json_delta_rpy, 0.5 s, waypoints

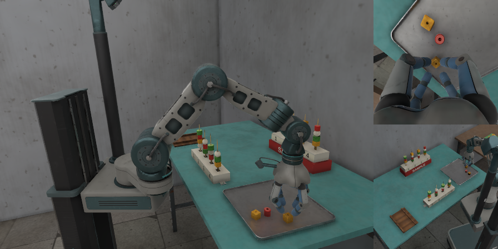R 591 -101 63, -1 0 -100, 90 43 -1, 36, tips 0 -28 157, 27 0 157, 0 27 157, -27 0 158. Base. Camera 354 -828 574, -10 95 -29, 99 9 -6

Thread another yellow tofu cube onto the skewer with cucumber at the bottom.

{"arm": {"position": {"x": 0.2, "y": 1.2, "z": -32.4}, "rotation": {"roll": 0.1, "pitch": -0.7, "yaw": -0.2}, "thumb": {"thumb_x": 0.0, "thumb_y": 0.8, "thumb_z": 0.2}, "index": {"index_x": -0.5, "index_y": 0.0, "index_z": 0.4}, "middle": {"middle_x": 0.0, "middle_y": -0.6, "middle_z": 0.4}, "ring": {"ring_x": 0.1, "ring_y": 0.0, "ring_z": 0.0}}}
